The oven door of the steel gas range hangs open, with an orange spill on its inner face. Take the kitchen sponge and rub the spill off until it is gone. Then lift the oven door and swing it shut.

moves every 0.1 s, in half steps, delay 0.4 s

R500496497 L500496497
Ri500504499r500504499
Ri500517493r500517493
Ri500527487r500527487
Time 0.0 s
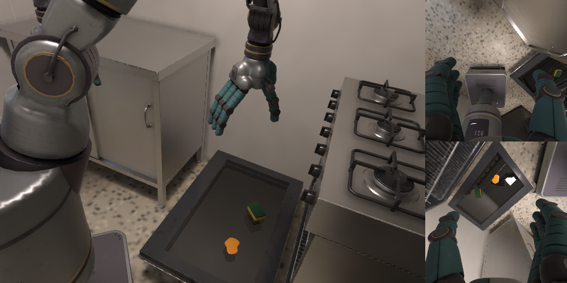C536 R539629470500600500405500467201t500381732i537616735m500616735r463616735e499459406 L361630521500600500594500533202t500620732i537383734m500383734r463383734e340471437

Ri500531483r500531483
Ri500522486r500522486
Ri500520485r500520485
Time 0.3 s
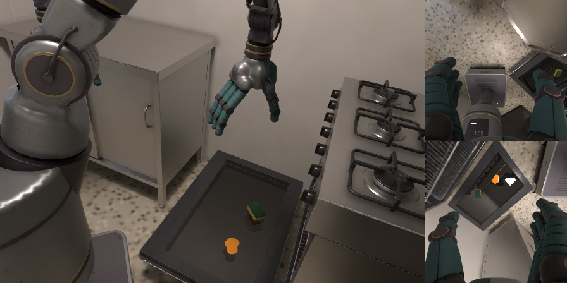C536 R539629470500600500406500467201t500381732i537617734m500616735r463617734e499459406 L361630521500600500594500533202t500620732i537383734m500383734r463383734e340471437

Ri500513489r500513489
hold
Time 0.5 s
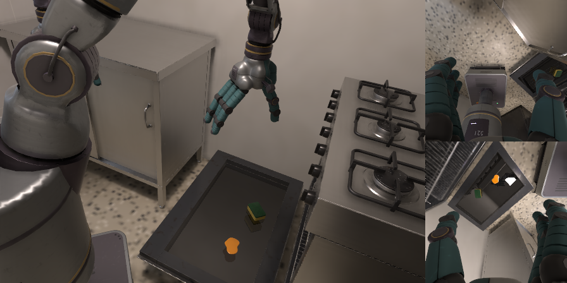C536 R539629470499600500406500467201t500381732i537633728m500616735r463633728e499459406 L361630521500600500594500533202t500620732i537383734m500383734r463383734e340471437

Rt500501500
R503518502503506500500t500506500m500494500
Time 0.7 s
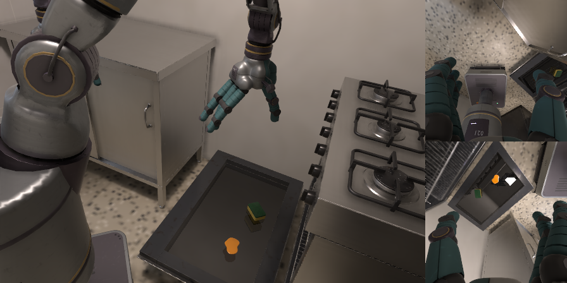C536 R539629470499600500406500467201t500381732i537653716m500616735r463653716e499459406 L361630521500600500594500533202t500620732i537383734m500383734r463383734e340471437

R513552510507518498500t500511500m500489500
R521586518508528496500t500511500m500489500
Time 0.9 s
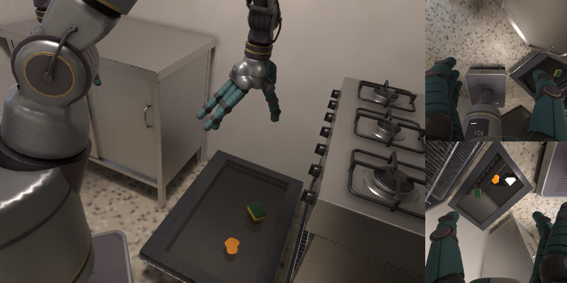C536 R539629470499600500406500467201t500380732i537662709m500616735r463662709e499459406 L361630521500600500594500533202t500620732i537383734m500383734r463383734e340471437

R526606522511534496500t500509499m500489499
R526614525512536494500t500507499m500489499
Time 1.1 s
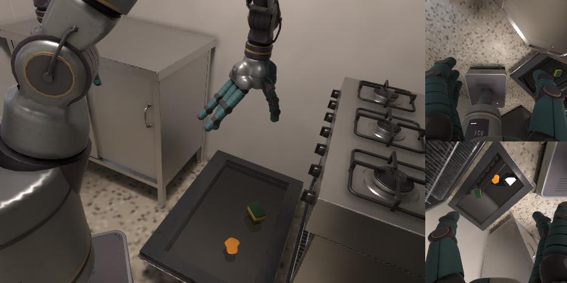C536 R539629470500600500405500468201t500381732i537659711m500616735r463659711e499459406 L361630521500600500594500533202t500620732i537383734m500383734r463383734e340471437

R529616524513536492500t500506500m500489500
R528614526514536491500t500507500m500488500
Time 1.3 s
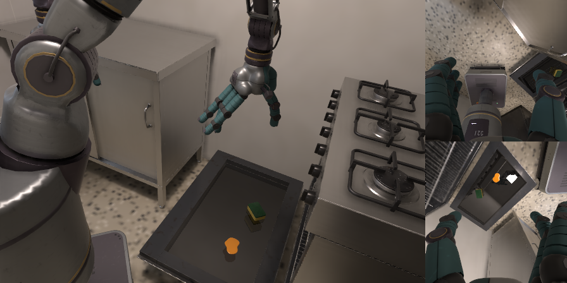C536 R540634471500600502404501473194t500387732i537659711m500609735r463659711e502462407 L361630521500600500594500533202t500620732i537383734m500383734r463383734e340471437

R528616523514538491500t500508500m500487500
R529616524514538491500t500508500m500488500
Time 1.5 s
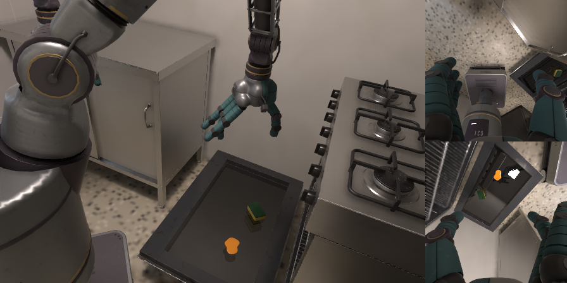C536 R544649474501600505401502488177t500395732i537659711m500600735r463659711e509469411 L361630521500600500594500533202t500620732i537383734m500383734r463383734e340471437

R529616524513536490500t500508500m500495500
R531614526513536490500t500508499m500495500
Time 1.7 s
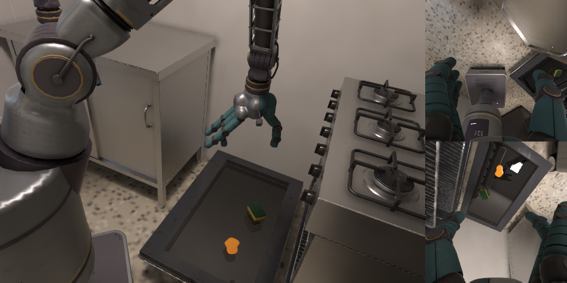C536 R546658476503600508400504498169t500397732i537659711m500595734r463659711e514477416 L361630521500600500594500533202t500620732i537383734m500383734r463383734e340471437

R530614527512536491500t500509500
R532614527512536491500t500510500
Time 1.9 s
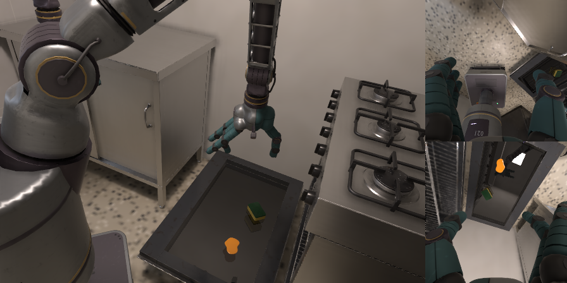C536 R549671479507599512401505513156t500402732i537659711m500586734r463659711e518485424 L361630521500600500594500533202t500620732i537383734m500383734r463383734e340471437

R532616527511536488500t500500501m500495500
R530616527511538488500t500506501i500501499m500485500r500501499
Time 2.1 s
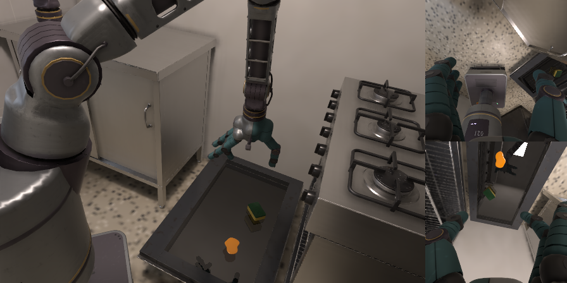C536 R553687483511598516405506530145t500408732i537659711m500581734r463659711e519495434 L361630521500600500594500533202t500620732i537383734m500383734r463383734e340471437

R528616529511538488500t500502499i500505495m500501500r500505495
R530616527513536490500t500505499
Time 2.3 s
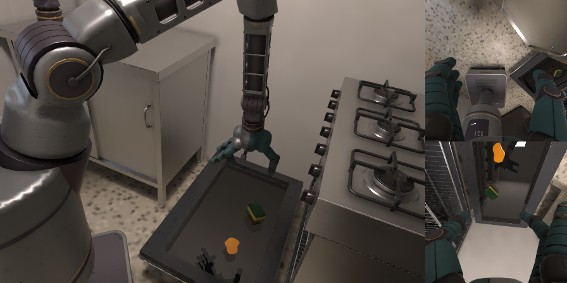C536 R557699486515597518410506543137t500413732i537659711m500578734r463659711e519505444 L361630521500600500594500533202t500620732i537383734m500383734r463383734e340471437

R528616529513536490500i500506494m500508500r500506494
R530616527512538491500i500506494r500506494e461646548 Le502508507
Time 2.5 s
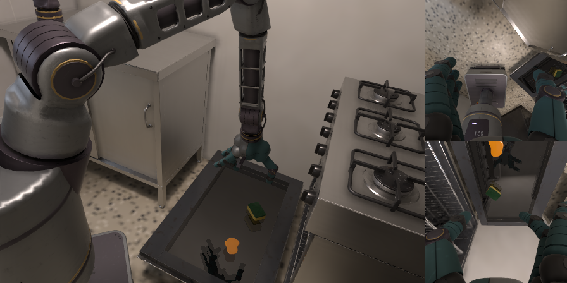C536 R559709488518596519415506552133t500415732i537659711m500577734r463659711e518517454 L361630521500600500594500533202t500620732i537383734m500383734r463383734e340471437

R527616530513538490500e457650540
R527614528513536490500i500507494r500507494e450652533 L498498499
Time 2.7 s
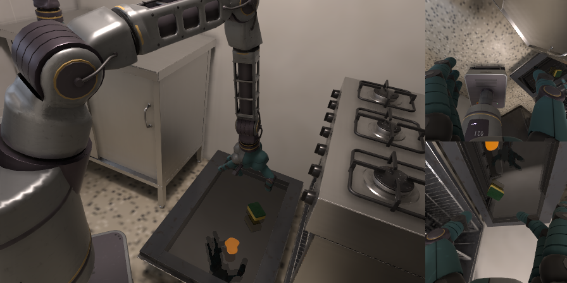C536 R563721491523595520423505564124t500417733i537657713m500570734r463657713e515531462 L361630521500600500594500533202t500620732i537383734m500383734r463383734e340471437

R525606526512532491500i500507494r500507494e442648527
R522586524509526492500e444628518
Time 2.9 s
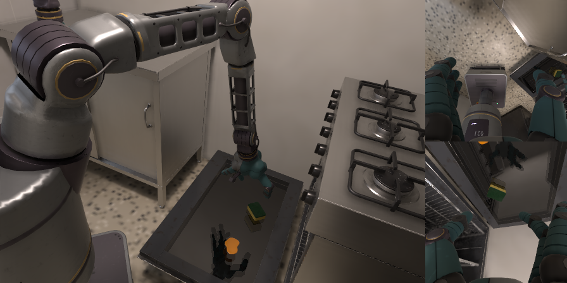C536 R567737495529594520435503576130t500419732i537657713m500577734r463657713e513544467 L361630521500600500594500533202t500620732i537383734m500383734r463383734e340471437

R517566518509520492500i500503497r500503497
R509540512508514493500
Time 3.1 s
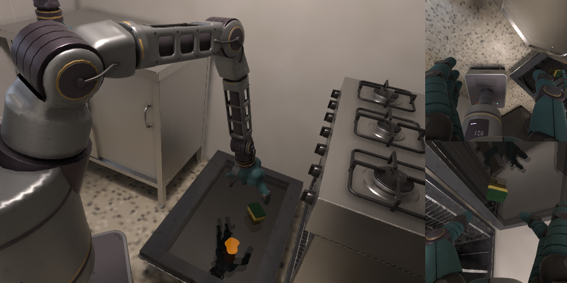C536 R570750498533592519447502585130t500419732i537657713m500577734r463657713e510559470 L361630521500600500594500533202t500620732i537383734m500383734r463383734e340471437

Ri500502498r500503497
Ri500504496
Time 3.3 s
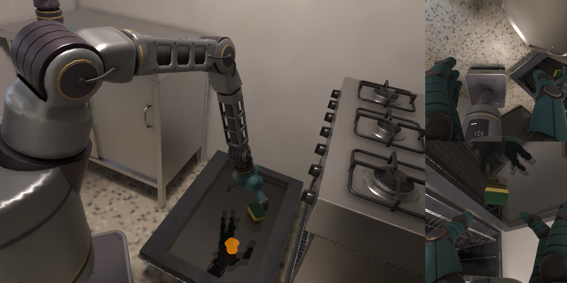C536 R573761501537591518457500590129t500419732i537662709m500577734r463662709e506573472 L361630521500600500594500533202t500620732i537383734m500383734r463383734e340471437

R500494497r500505495
hold
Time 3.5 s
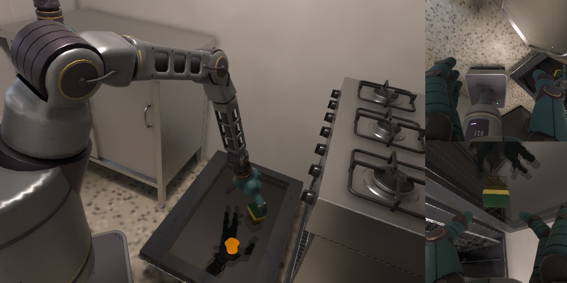C536 R575768502540590517464498593129t500419732i537662709m500578734r463661709e501584472 L361630521500600500594500533202t500620732i537383734m500383734r463383734e340471437

Ri500505495
Rr500505495
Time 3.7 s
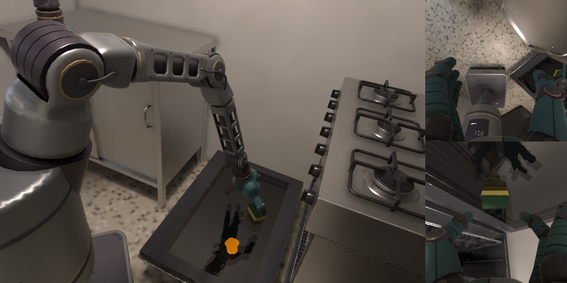C536 R575768503541590517465498594129t500419732i537661710m500578734r463661710e499587473 L361630521500600500594500533202t500620732i537383734m500383734r463383734e340471437

R501492498r500506495
hold
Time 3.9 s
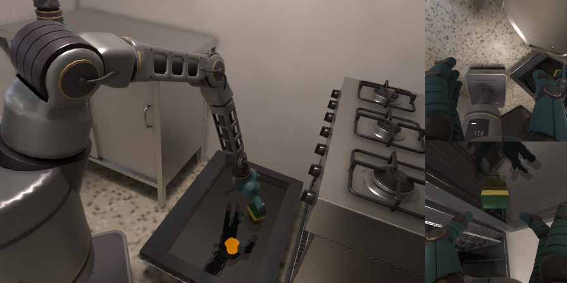C536 R575768503541589518465498594129t500419732i537661710m500578734r463661710e499587473 L361630521500600500594500533202t500620732i537383734m500383734r463383734e340471437

R501492498r500503497
hold
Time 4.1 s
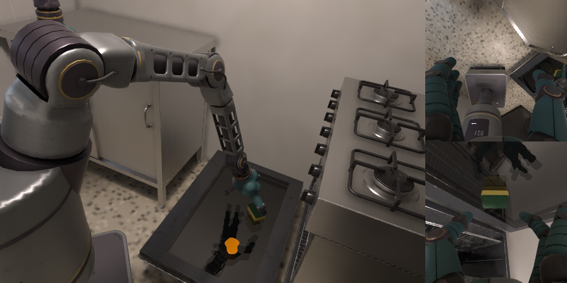C536 R575769503541589518465498594129t500419732i537661710m500578734r463660710e499587473 L361630521500600500594500533202t500620732i537383734m500383734r463383734e340471437

hold
R507514500499500502500
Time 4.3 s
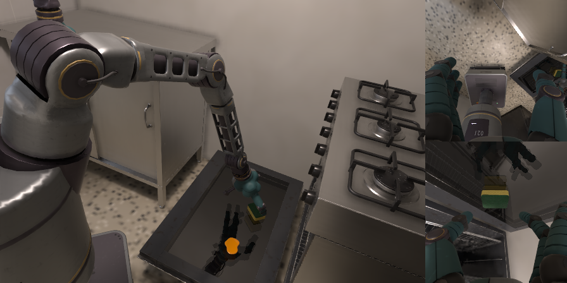C536 R575768503541589518465498594129t500419732i537661710m500578734r463663708e499587473 L361630521500600500594500533202t500620732i537383734m500383734r463383734e340471437

R516534502498502506500
R520548503497504508500
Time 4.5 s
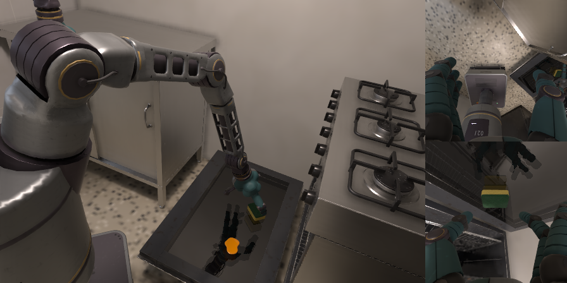C536 R575768503541589518465498594129t500419732i537661710m500578734r463665706e499587473 L361630521500600500594500533202t500620732i537383734m500383734r463383734e340471437

R519548504498502506500
R512540504499502504500
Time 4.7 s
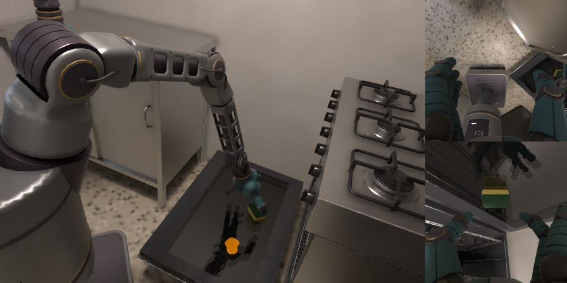C536 R575768503541589518465498594129t500419732i537661710m500578734r463664706e499587473 L361630521500600500594500533202t500620732i537383734m500383734r463383734e340471437

R507532500502500504500
R504528501
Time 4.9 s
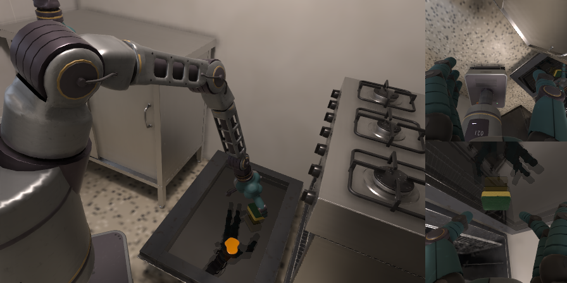C536 R578773503539591516466498594129t500419732i537661710m500578734r463664706e500591470 L361630521500600500594500533202t500620732i537383734m500383734r463383734e340471437

R503528500
R500526500
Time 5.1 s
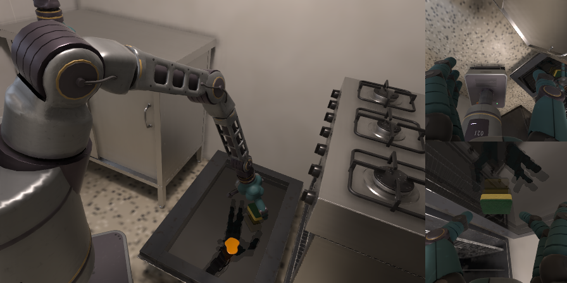C536 R579779504537592514467499594129t500419732i537660710m500578734r463664706e500599467 L361630521500600500594500533202t500620732i537383734m500383734r463383734e340471437

R498522499
R498512499
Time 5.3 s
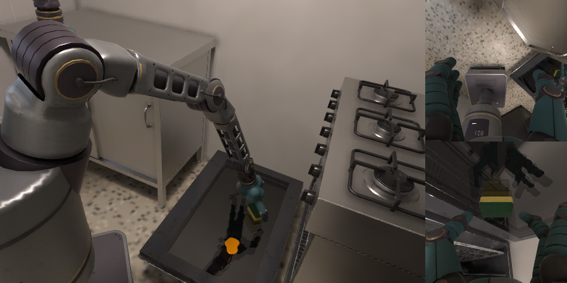C536 R580782504536592514468499595129t500419732i537660710m500578734r463664706e500604463 L361630521500600500594500533202t500620732i537383734m500383734r463383734e340471437

R498502499501500498500
hold
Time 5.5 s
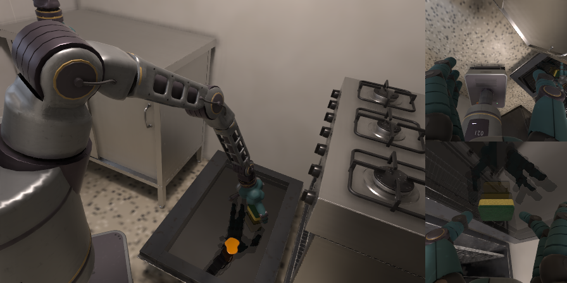C536 R581786504535593514467498594129t500419732i537660710m500578734r463664706e500609460 L361630521500600500594500533202t500620732i537383734m500383734r463383734e340471437

hold
hold
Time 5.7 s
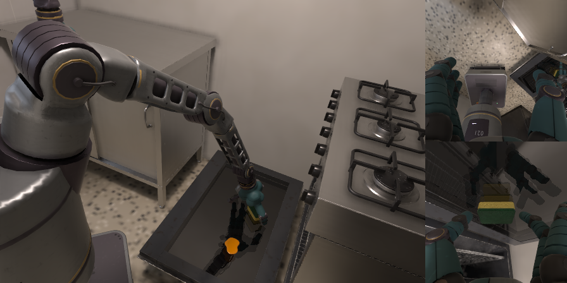C536 R580788504535593514467498594129t500419732i537660710m500578734r463664706e499613458 L361630521500600500594500533202t500620732i537383734m500383734r463383734e340471437

hold
R498494499
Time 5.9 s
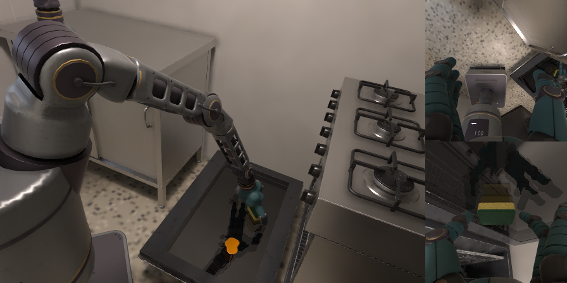C536 R581789504536592514467498594130t500419732i537660710m500578734r463664706e498615458 L361630521500600500594500533202t500620732i537383734m500383734r463383734e340471437

R496492499
hold
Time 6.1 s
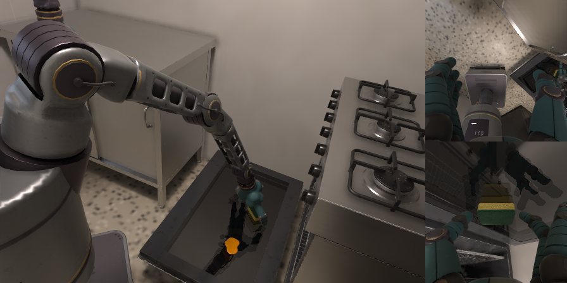C536 R581789504536592514467498594129t500419732i537660710m500578734r463664706e498615458 L361630521500600500594500533202t500620732i537383734m500383734r463383734e340471437

R498494499
hold
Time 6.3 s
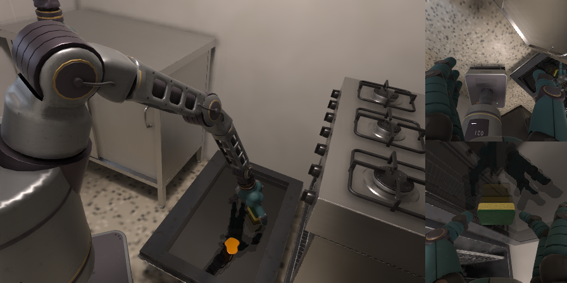C536 R581789504536592514467498594129t500419732i537660710m500578734r463664706e498615458 L361630521500600500594500533202t500620732i537383734m500383734r463383734e340471437

hold
Rt500506500i500504496m500494500
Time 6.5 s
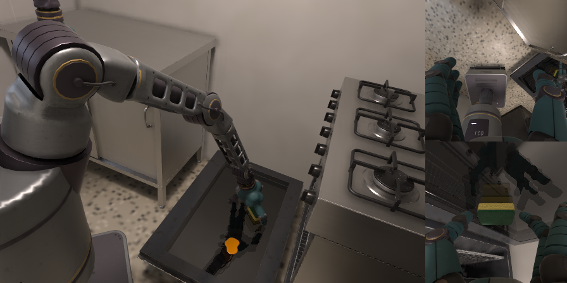C536 R580789504536592514467498594129t500419732i537660710m500578734r463664706e498614458 L361630521500600500594500533202t500620732i537383734m500383734r463383734e340471437

Rt500511500m500489500
Rt500511500i500504496m500488500
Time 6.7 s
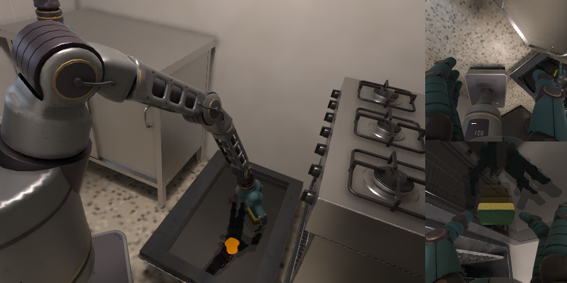C536 R580788504536592514467498594129t500419732i537660710m500578734r463664706e498614458 L361630521500600500594500533202t500620732i537383734m500383734r463383734e340471437

Rt500508500m500488500
Rt500505500m500488500
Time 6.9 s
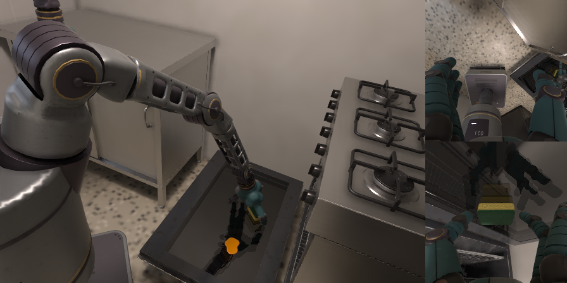C536 R580788504536592514467498594129t500420732i537660710m500577734r463664706e498614458 L361630521500600500594500533202t500620732i537383734m500383734r463383734e340471437

Rt500509500m500488500
Rt500511500m500490500
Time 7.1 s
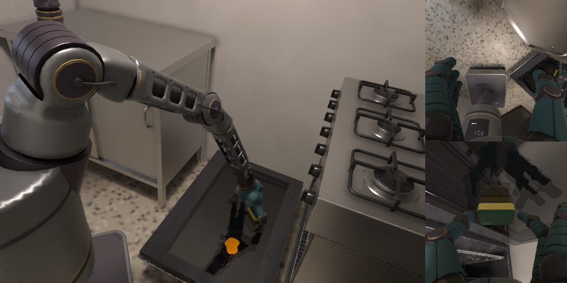C536 R580788504536592514467498594119t500424732i537660711m500572734r463664706e498614458 L361630521500600500594500533202t500620732i537383734m500383734r463383734e340471437

Rt500512500m500495500
Rt500501500m500497500r500499501
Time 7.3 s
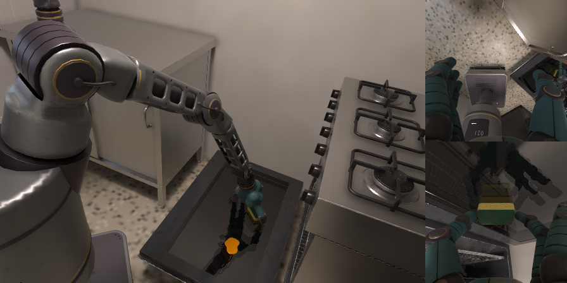C536 R580788504536592514467498594104t500431732i537659711m500563734r463664706e498614458 L361630521500600500594500533202t500620732i537383734m500383734r463383734e340471437

Rt500505499i500502498m500489498r500494505
Rt500509499i500496503m500482497r500490508
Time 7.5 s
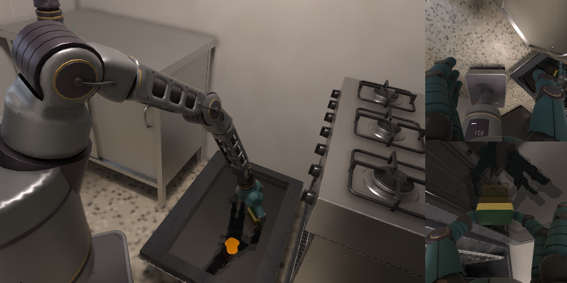C536 R580788504536592514467498594092t500435732i537659711m500556735r463664706e498614458 L361630521500600500594500533202t500620732i537383734m500383734r463383734e340471437

Rt500511499i500492507m500482497r500490508
Rt500512499i500491507m500484498r500490508
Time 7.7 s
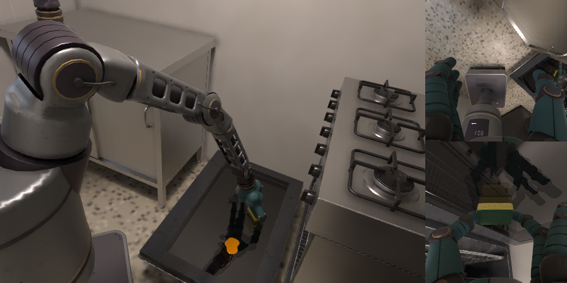C536 R580788504536592514467498594086t500440732i537659711m500554735r463664706e498614458 L361630521500600500594500533202t500620732i537383734m500383734r463383734e340471437

Rt500510499i500493505r500490507
Rt500508499i500494504m500492499r500489507
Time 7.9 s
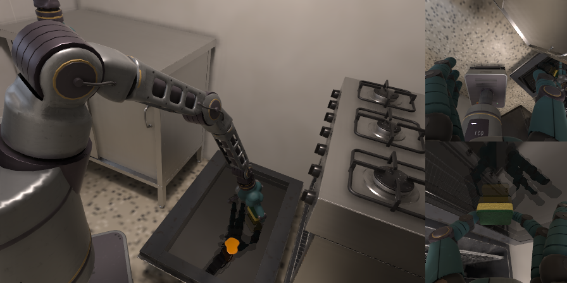C536 R580788504536592514467498594082t500440732i537657713m500550734r463661710e498614458 L361630521500600500594500533202t500620732i537383734m500383734r463383734e340471437

Rt500506500i500496503m500495500r500489507
Rt500504500i500498501m500496500r500489507
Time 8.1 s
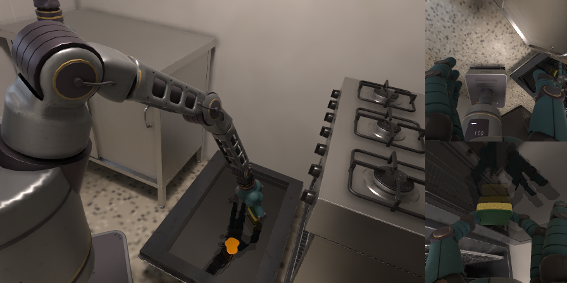C536 R580788504536592514467498594071t500444732i537651718m500543733r463654715e498614458 L361630521500600500594500533202t500620732i537383734m500383734r463383734e340471437

Rt500503500i500501499m500497500r500491505
Ri500505496m500497500r500501500
